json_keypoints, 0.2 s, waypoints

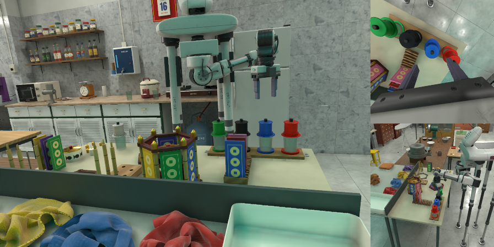R 543 250 261, 0 0 -100, -36 93 0, 70. Base. Camera 1581 -62 416, -97 -3 -24, -1 100 -8
{"arm": {"points": [543.1, 249.8, 381.2, 559.3, 207.9, 261.1, 526.7, 292.2, 261.3]}, "base": [0.0, 0.0, 0.000]}

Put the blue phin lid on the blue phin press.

{"done": true}
